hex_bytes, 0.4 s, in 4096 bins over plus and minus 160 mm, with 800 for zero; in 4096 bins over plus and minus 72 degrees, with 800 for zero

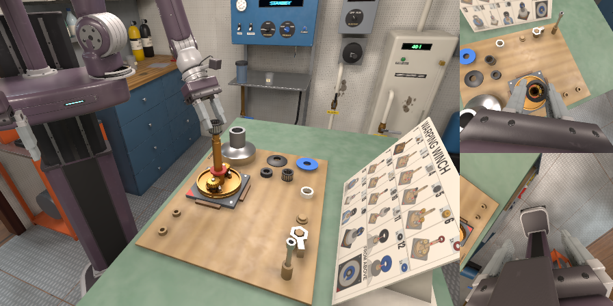R -438 255 401, 0 100 0, -87 0 -50, 94. L -51 305 644, 36 82 -45, -78 -1 -63, 37. Base. Camera 548, -2 53 85, 100 3 0

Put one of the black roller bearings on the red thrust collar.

7F980A7FE80080080000077E8048A5800800800B54800800800
